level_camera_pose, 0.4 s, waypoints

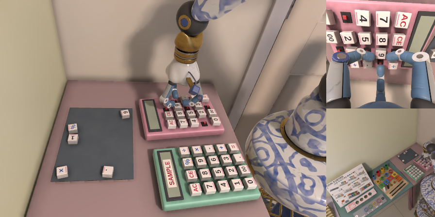R 92 458 540, 1 100 0, -96 1 28, 27, tips 0 -22 133, 18 11 133, -18 11 133. Base. Camera 505, 7 67 74, 99 -11 0
R523614385501600500404501528027t500500500i500500500m500500500 B500500500

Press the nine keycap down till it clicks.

R523614383501600500404501528011t500508500i492496500m508496500
